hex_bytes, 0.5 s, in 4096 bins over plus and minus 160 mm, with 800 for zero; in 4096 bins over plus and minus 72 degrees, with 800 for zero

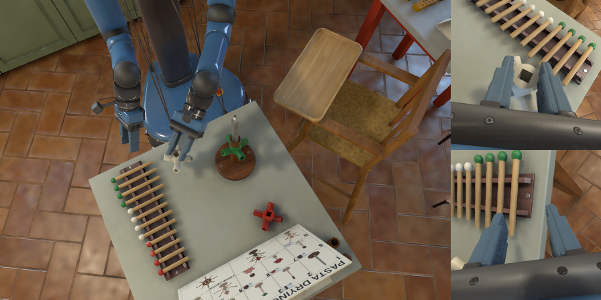R -324 980 422, -12 79 -60, -63 41 66, 48. L -172 956 377, -41 50 -76, -88 -1 47, 31. Base. Camera 1859, -3 93 38, 100 3 0

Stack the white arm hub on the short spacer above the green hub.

8008008008008008007D0C5E6D247C7A27FE837B92800800800
